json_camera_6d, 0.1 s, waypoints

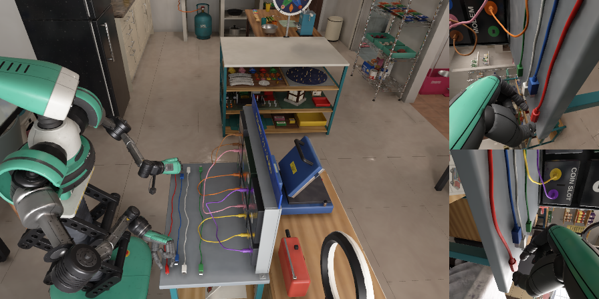R -215 423 1122, 18 97 -17, 98 -16 15, 11, tips 15 28 124, 15 65 126, 6 43 74, -10 40 66, -22 39 60. L -245 97 1527, -3 2 100, -100 7 -3, 11, tips 15 -28 124, 15 -65 125, 6 -44 74, -10 -40 66, -21 -39 59. Base. Camera 1840, 2 -78 -62
{"right": {"position": [-0.215, 0.423, 1.122], "rotation": [-0.120, 0.195, 0.973, 0.975, -0.159, 0.152], "gripper": 0.011, "thumb": [0.015, 0.028, 0.124], "index": [0.015, 0.065, 0.126], "middle": [0.006, 0.043, 0.074], "ring": [-0.010, 0.040, 0.066], "little": [-0.022, 0.039, 0.060]}, "left": {"position": [-0.245, 0.097, 1.527], "rotation": [0.066, 0.998, -0.021, -0.997, 0.066, -0.031], "gripper": 0.011, "thumb": [0.015, -0.028, 0.124], "index": [0.015, -0.065, 0.125], "middle": [0.006, -0.044, 0.074], "ring": [-0.010, -0.040, 0.066], "little": [-0.021, -0.039, 0.059]}, "base": [0.000, 0.000, 0.000]}

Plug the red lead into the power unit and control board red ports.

{"right": {"position": [-0.215, 0.434, 1.130], "rotation": [-0.125, 0.195, 0.973, 0.973, -0.165, 0.158], "gripper": 0.003, "thumb": [0.015, 0.034, 0.125], "index": [0.016, 0.058, 0.126], "middle": [0.005, 0.043, 0.074], "ring": [-0.010, 0.040, 0.065], "little": [-0.021, 0.039, 0.060]}, "left": {"position": [-0.245, 0.109, 1.536], "rotation": [0.064, 0.998, -0.023, -0.998, 0.064, -0.028], "gripper": 0.004, "thumb": [0.015, -0.033, 0.124], "index": [0.016, -0.060, 0.125], "middle": [0.006, -0.044, 0.074], "ring": [-0.010, -0.040, 0.065], "little": [-0.021, -0.040, 0.059]}, "base": [0.000, 0.000, 0.000]}
